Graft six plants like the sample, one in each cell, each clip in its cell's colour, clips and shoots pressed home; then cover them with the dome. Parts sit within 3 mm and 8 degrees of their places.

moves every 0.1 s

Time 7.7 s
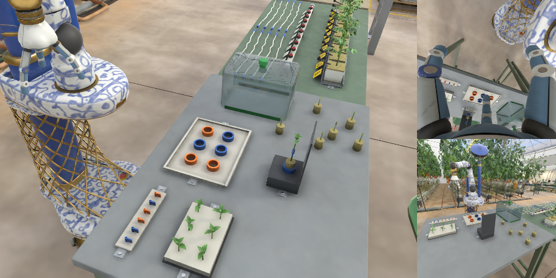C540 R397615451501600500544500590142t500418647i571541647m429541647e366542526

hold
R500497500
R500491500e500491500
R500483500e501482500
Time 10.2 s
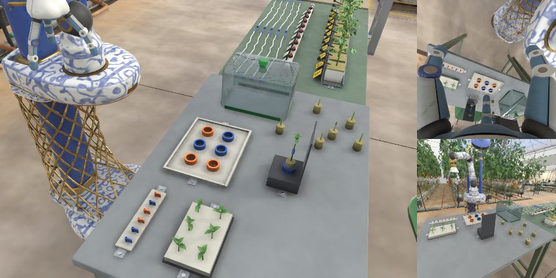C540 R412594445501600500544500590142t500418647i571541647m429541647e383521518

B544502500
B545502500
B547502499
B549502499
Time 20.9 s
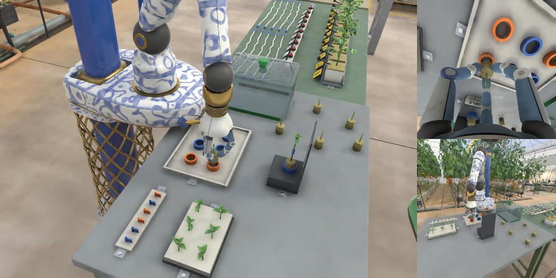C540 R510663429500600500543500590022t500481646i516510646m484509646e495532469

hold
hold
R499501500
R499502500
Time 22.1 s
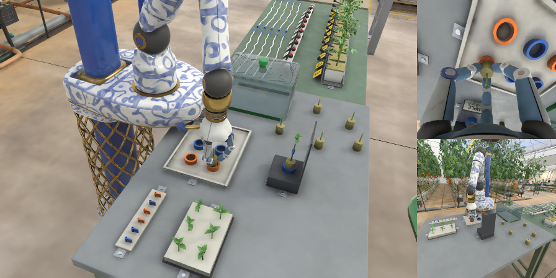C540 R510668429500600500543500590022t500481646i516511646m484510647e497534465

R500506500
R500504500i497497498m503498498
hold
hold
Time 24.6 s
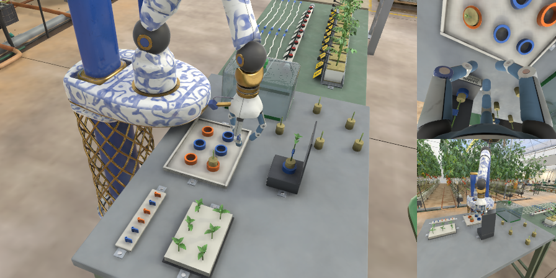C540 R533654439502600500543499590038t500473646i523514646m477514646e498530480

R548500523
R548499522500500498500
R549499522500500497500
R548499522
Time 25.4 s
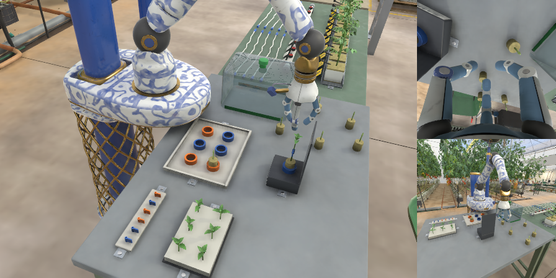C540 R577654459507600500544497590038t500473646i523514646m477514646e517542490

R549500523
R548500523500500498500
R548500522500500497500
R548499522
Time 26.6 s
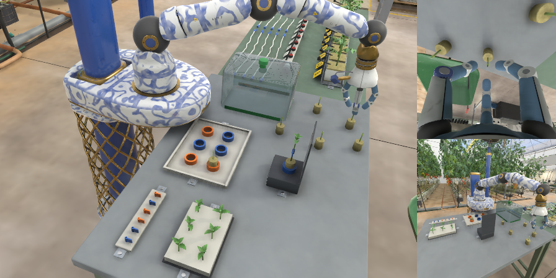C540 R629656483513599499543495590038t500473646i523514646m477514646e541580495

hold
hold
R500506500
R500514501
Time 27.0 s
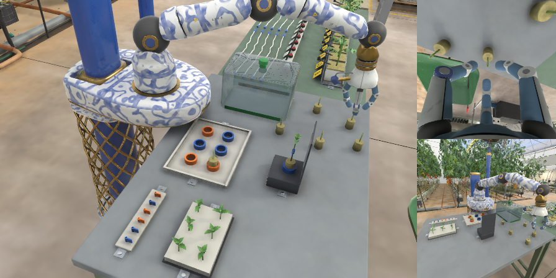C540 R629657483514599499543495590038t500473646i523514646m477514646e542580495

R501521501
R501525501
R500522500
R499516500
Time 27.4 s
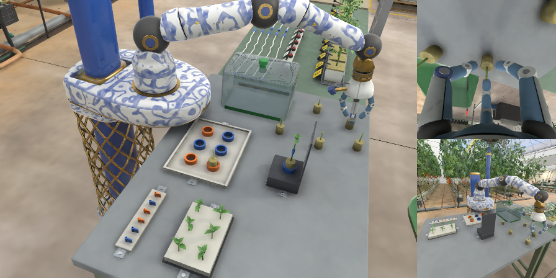C540 R629667483514599499543495590038t500473646i523514646m477514646e543585495

R500510500
R500508500e500505504
hold
R500501500
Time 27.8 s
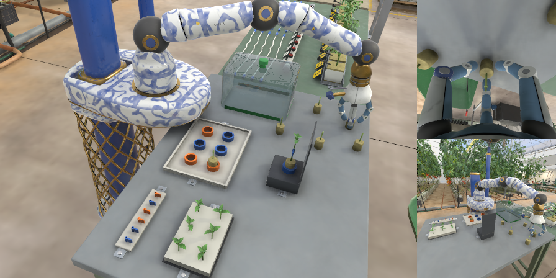C540 R629670484514599499543495590038t500473646i523514646m477514646e543587496

hold
Rt500504500i496498500m504498500
hold
Rt500504500i496498500m504498500
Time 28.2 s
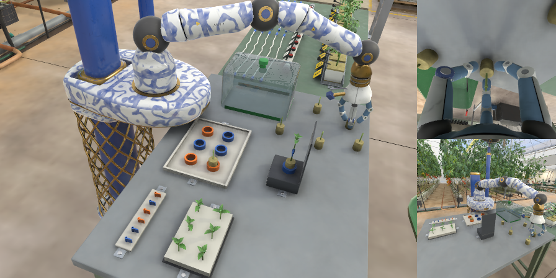C540 R630670483514599499543495590033t500476646i521512646m479513646e543587496

Rt500504500i496497500m504498500
Rt500504500i496497500m504497500
Rt500504500i496497500
Rt500505500i496497500m504497500
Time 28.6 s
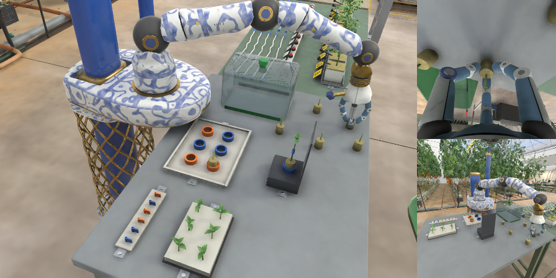C540 R629670483514599499543495590025t500480647i517510647m482510647e543587496

Rt500502499i497498499m502499499
Rt500503499i496497498m504498498
Rt500502498
R499496500i496498498
R498490499
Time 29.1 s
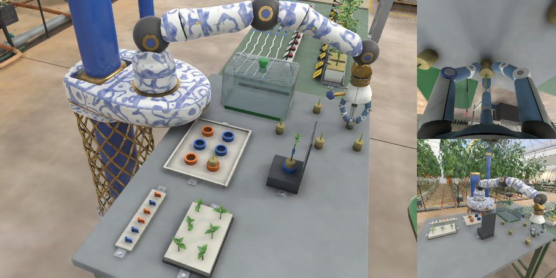C540 R629670483514599499543495590023t500480646i517509647m483510646e543587496

R492486495
R479487489
R467490483
R458493479
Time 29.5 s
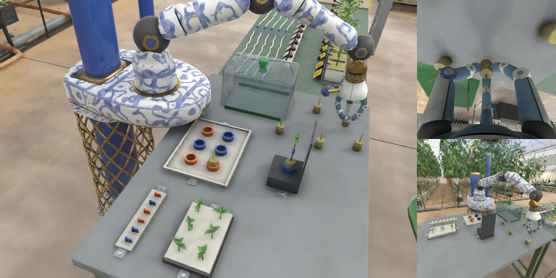C540 R621665479514599499543494590023t500480646i516509647m483510646e539572496

R453496477
R451497475
R451497475
R452498476e480472490
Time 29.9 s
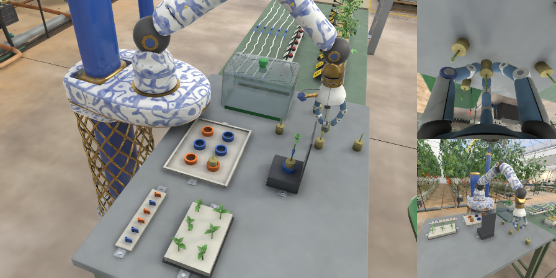C540 R600663469515599499543494590023t500480646i516509647m483510646e529555493

R452498476e480475490
R451498477e479477487
R450498477e477478485
R450497478e477480485
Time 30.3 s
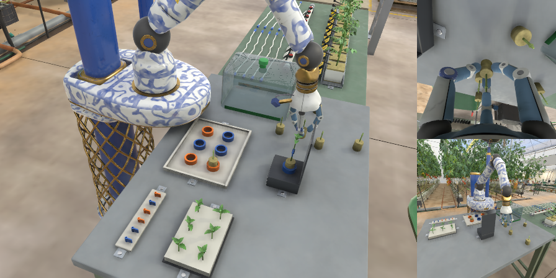C540 R581663460515599499543494590023t500480646i516509647m483510646e519544487

R451497480e477481486
R450498481e476483486
R449498482e475484486
R449497483e475486487
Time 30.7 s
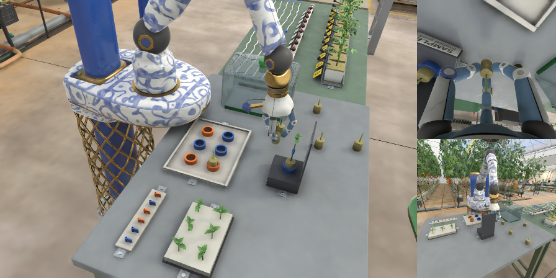C540 R556662450515599499543495590023t500480646i516509647m483510646e507535480

R449497484e474487487
R449498485e474488488
R449498486501500501500e473489489
R449498487e473491490
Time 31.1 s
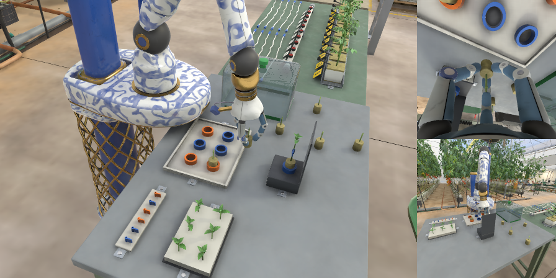C540 R533661444515599499543494590023t500480646i516509647m483510646e495530475

R448498487e473491492
R448498488
R448498488
R449499488
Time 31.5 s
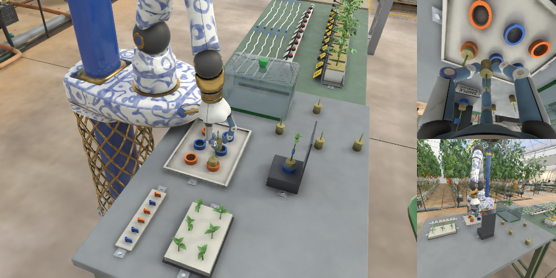C540 R510660439515599499543494590023t500480646i516509647m483510646e482526472

R455501488
R468504490
R485504495
R496501498
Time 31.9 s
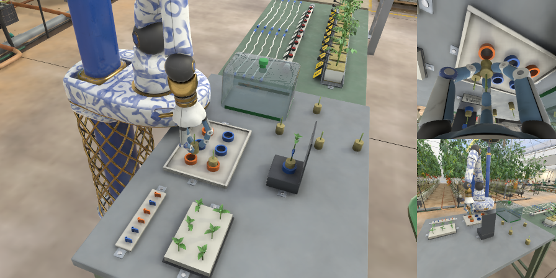C540 R496661435514599499543494590023t500480646i516509647m483510646e476526469

R500500499500500501500
hold
hold
R499502500500493500500
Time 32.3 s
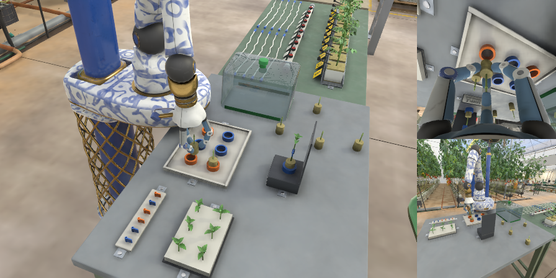C540 R495661435514599499543495590023t500480646i516509647m483510646e476526469

R497504500500485500500e494502489
R496505500501483500500i497497498m502497499e492503487
R496505500501484500500e493503488
R497505500500484499500e490503488
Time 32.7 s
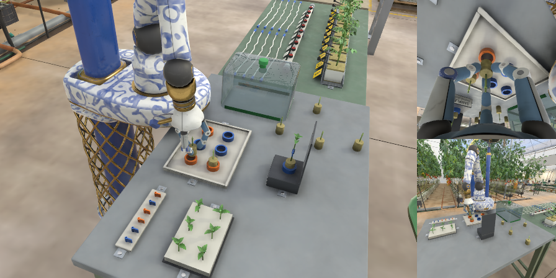C540 R494663435513599503521494598023t500480646i516509646m483509646e473527464

R497504499500485499500e488503487
R498502499500490500500m503499499e491502492
R500501500
hold
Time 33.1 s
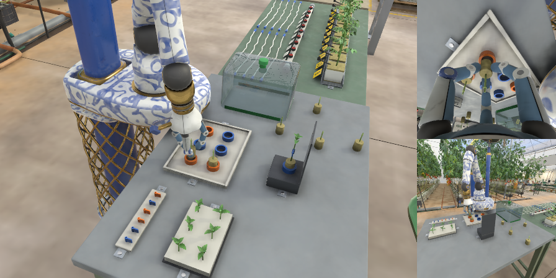C540 R493664435513599505506495600023t500480646i516508646m483509646e470528460

hold
R499500500
R498500500
hold
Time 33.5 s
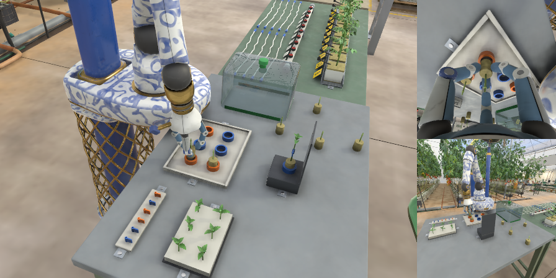C540 R493664435513599505506495600023t500480646i516508646m483509646e470528460

R499500500
R499502500e494501496
R500503500
R500505500
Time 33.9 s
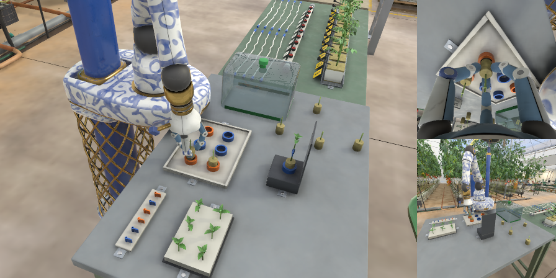C540 R492665435513599505506495600023t500480646i516508646m483509646e468528459

R500507500
R500507500
R500507500e496505490
R500505500e495504491
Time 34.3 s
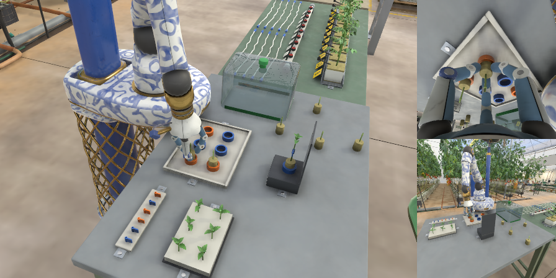C540 R492669435513599505506494600023t500480646i516508646m483509646e468530455

R500503500
hold
R500501500
R500500500
hold
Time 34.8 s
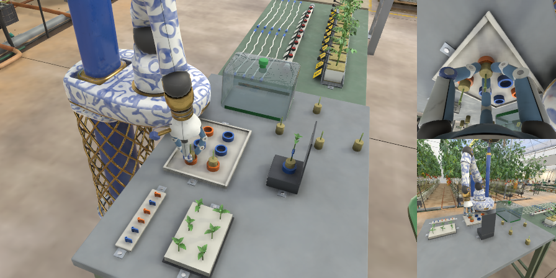C540 R492669435513599505506495600023t500480646i516508646m483509646e467531453

Rt500502500i498499499
Rt500501500i499500500m501500500
Rt500499500i501500500m499500500
Ri501501500m499501500
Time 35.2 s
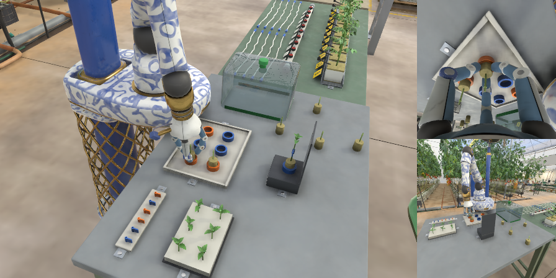C540 R492669435513599505506495600024t500479646i517509646m482509647e467531453

Rt500498500i502501500m498501500
Rt500497500i502501500m497501500
Rt500495500i505503500m495503500
Ri505503500
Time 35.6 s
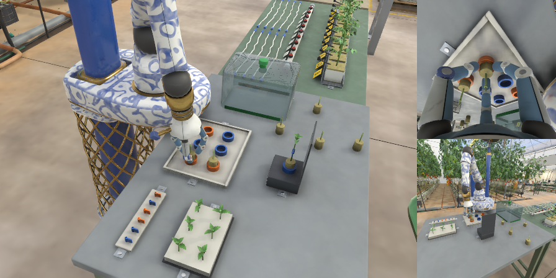C540 R492669435513599505506495600032t500475646i520511646m479511646e467531453

Ri504503500
hold
R500499500m499501500
R500492500
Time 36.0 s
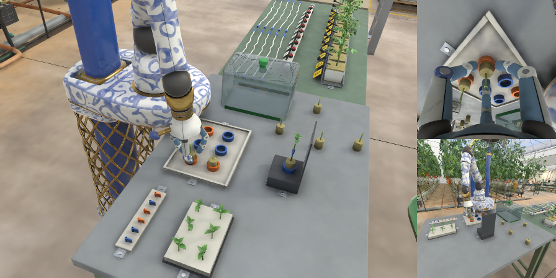C540 R493669435513599505506494600037t500473646i523513646m477513646e467531453

R501483500e491491517
R503472501500501499500e487486528
R509465501501503499500e492485536
R527474504501507500500e505491525
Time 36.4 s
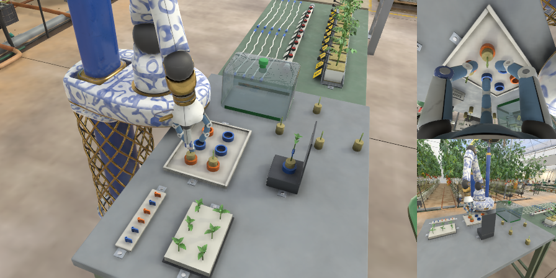C540 R496656435513599504510495599038t500473646i523513646m476513646e464525465

R546488507502511501500
R554496508502512500500
R554499508502512500500
R554499509502513500500
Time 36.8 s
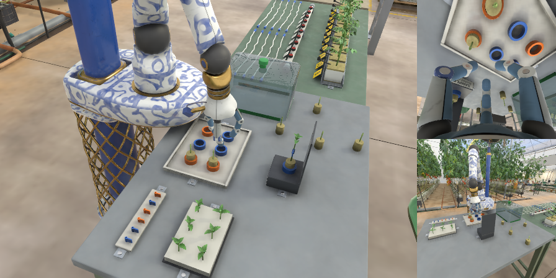C540 R519654439513599505528492596038t500473646i523513646m476513646e473526466

R555500509502513500500
R555500509501512499500
R555500508501512499500
R554499508501513499500
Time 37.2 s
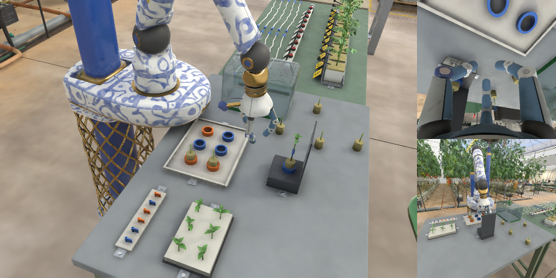C540 R544654442513599504545490589038t500473646i523513646m476513646e486530464

R554499509501513500500
R555499508501513499500
R554500508502512499500
R553499508502512499500
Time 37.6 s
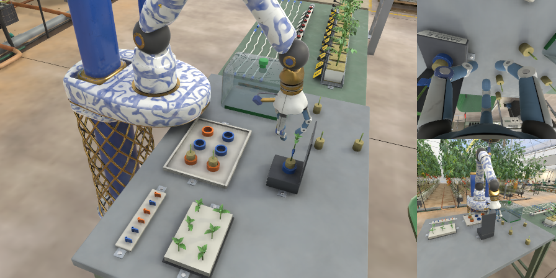C540 R568654446514599504561488578038t500473646i523513646m476513647e501537464

R554499508501513499500
R554499509501513500500
R555500509501512500500
R554500508501512499500
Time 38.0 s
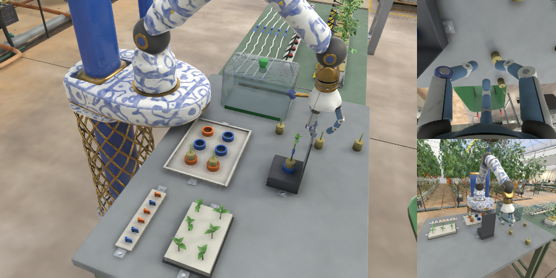C540 R592653450514599504575487565038t500473646i523513646m476513647e516547466

R554499508501512499500
R554499508501512499500
R554500508501512499500
R549501507501511499500
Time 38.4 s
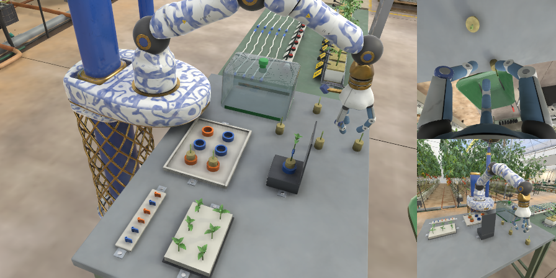C540 R616653453514599503586486550038t500473646i523513646m476513647e530563470

R541503506501510498500
R528505504501507498500
R516506502501504499500
R507504500500502499500
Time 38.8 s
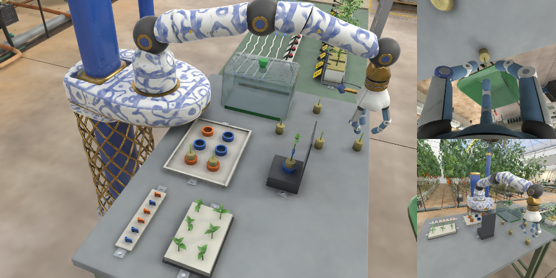C540 R626655455515599504590485541038t500473646i523513646m476513647e539581472

hold
hold
hold
hold
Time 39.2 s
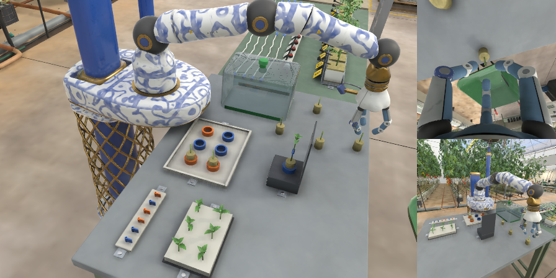C540 R627655455516599503590484541038t500473646i523513646m476513647e539581472

R500507500
R500514499
R501521499
R500525499500501500500
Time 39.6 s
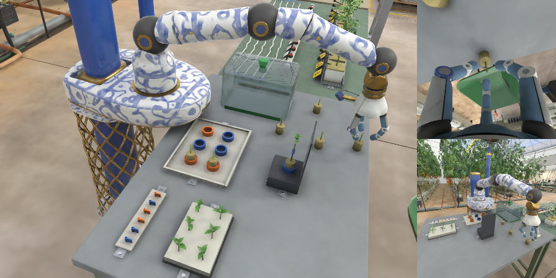C540 R627662454516599503590484541038t500473646i523513646m476513647e539584471

R500522500
R500516500500500500500
R500511500
R500508500
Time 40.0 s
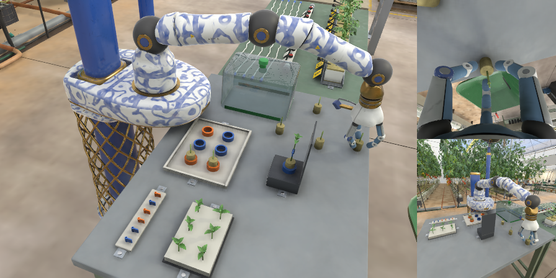C540 R627669454516599503590484540038t500473646i523513646m476513647e540588471

hold
R499501500
hold
R500500500t500502500i498499500m502499500
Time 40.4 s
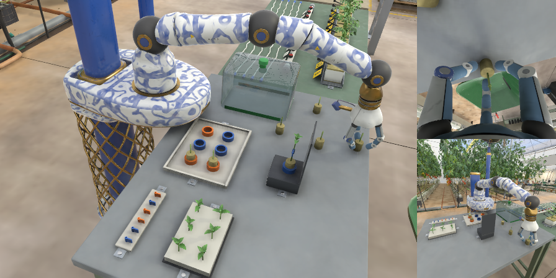C540 R627670454516599503590484540038t500473646i523513646m476513647e540588471

Rt500505500i496498500m504498500
Ri496498500m504498500
Rt500504500i496498500m504498500
Rt500504500i496498500m504498500
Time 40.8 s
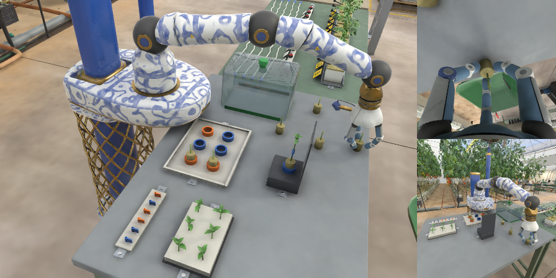C540 R627670454516599503590484540028t500479646i519511647m481511647e540588471

Rt500504500i496498500m504498500
Rt500505500i496497500m504498500
Rt500501499i498499499m501499499
Rt500503499i495497498m504497498
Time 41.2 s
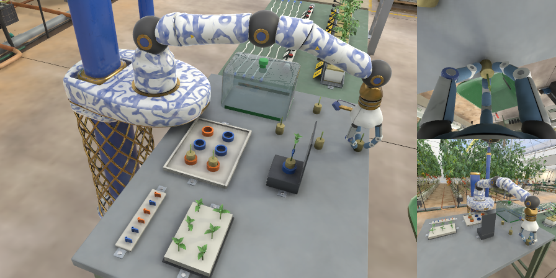C540 R627670454516599503590484540024t500481647i517510647m482510647e540588471

hold
R500499500t500503499i496498498m504498498
R500493500
R499486500
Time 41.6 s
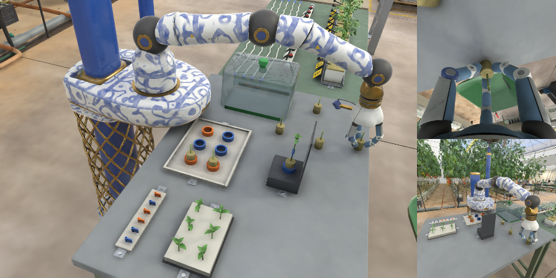C540 R627668454516599503590484540023t500481647i517510646m483509646e540588471

R492478503500498500500
R483474507500497500500
R470479512500497500500
R458488517500496501500
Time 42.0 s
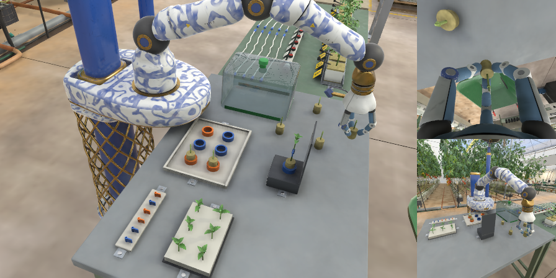C540 R617659458516599503588484544023t500481647i517510646m483509646e535570472

R451494517501495501500
R449498515501495501500
R447499509500496501500
R447499504500496501500
